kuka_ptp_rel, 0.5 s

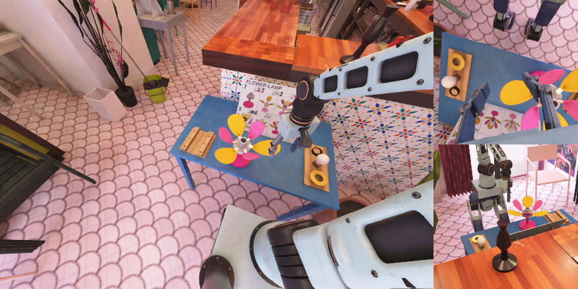R joints 58 11 71 130 -21 48 -5, 367 24 241, 2 -8 -100, -53 84 -8, 80. Torso joints 347. Base. Camera -14 161 732, 53 20 -83, 36 -93 0

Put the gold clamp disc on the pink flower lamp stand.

PTP_REL {A1 5.75, A2 8.17, A3 -15.24, A4 1.63, A5 -10.17, A6 -15.03, A7 -7.47}
GRIP(85.5)
